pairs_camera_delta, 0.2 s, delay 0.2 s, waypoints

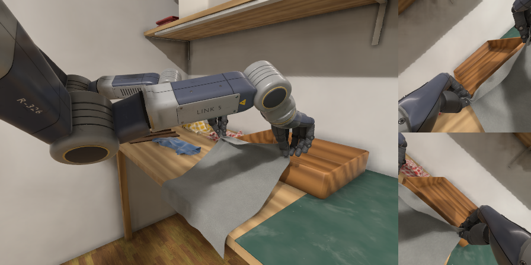R 220 44 537, 20 87 46, 67 -46 58, 0, tips 15 43 125, 23 51 126, 4 49 126, -13 47 122, -28 49 110. L 74 1 719, 26 89 37, -86 39 -32, 0, tips 13 -43 125, 23 -53 126, 5 -48 125, -12 -47 122, -27 -49 110. Base. Camera 1070, 1 -96 -27

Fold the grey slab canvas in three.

R: position x=+21 y=+8 z=+17 rotation rx=-0.5 ry=-0.1 rz=+0.6 grip=+1 thumb thumb_x=+3 thumb_y=+30 thumb_z=-15 index index_x=-4 index_y=-18 index_z=-8 middle middle_x=+1 middle_y=-8 middle_z=-5 ring ring_x=+0 ring_y=+0 ring_z=+0 little little_x=+0 little_y=+0 little_z=+0 | L: position x=+18 y=+7 z=+15 rotation rx=-0.3 ry=+0.0 rz=+0.4 thumb thumb_x=+6 thumb_y=-30 thumb_z=-14 index index_x=-4 index_y=+21 index_z=-9 middle middle_x=+0 middle_y=+7 middle_z=-4 little little_x=+0 little_y=+0 little_z=+0 | base forward=+1 left=+0 turn_left=+0.0
